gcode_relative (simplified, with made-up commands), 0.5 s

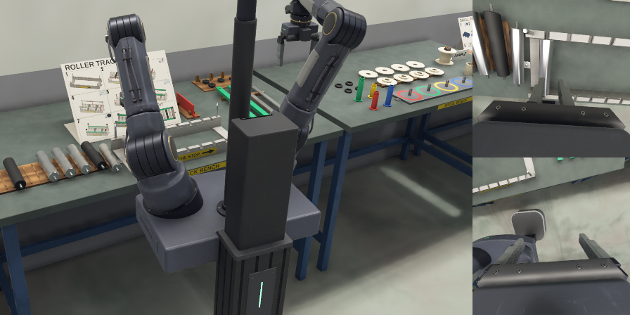R 293 -362 402, 0 0 -100, 0 -100 0, 110. L 528 101 136, 0 0 -100, 11 -99 0, 26. Base. Camera -1126 573 981, 77 -40 -49, -43 -90 6

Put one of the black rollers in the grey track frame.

T1 G91 G1 X0.2 Y-0.5 Z-0.2
T2 G91 G1 X9.4 Y42.9 Z4.3 A0.1 B0.1 C0.5 S43.2
